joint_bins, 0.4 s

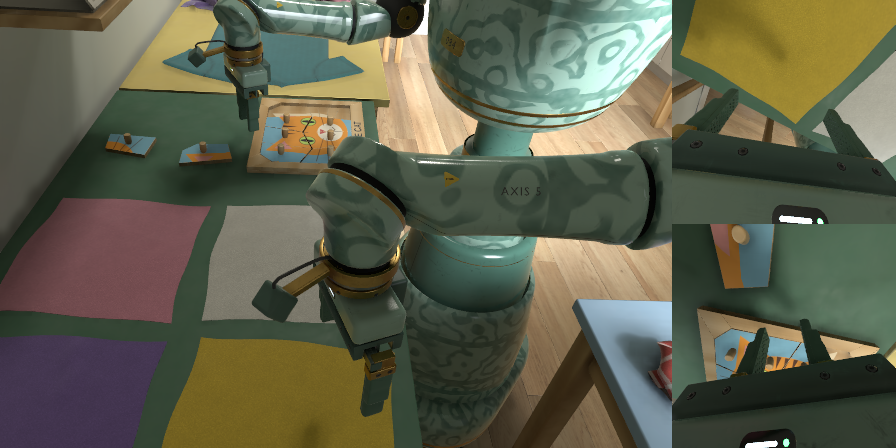R joints 13 -4 7 88 133 121 124, 407 -261 809, -1 -1 -100, 13 -99 1, 41. L joints 32 46 -42 87 84 -102 57, 438 351 864, -1 1 -100, 0 -100 -1, 110. Torso joints 431. Base. Camera 581 631 1307, -30 -70 -65, -94 35 5

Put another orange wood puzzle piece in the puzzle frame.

162 116 136 75 130 95 147 106 128 128 128 128 128 128 128 255 128 128 128 128
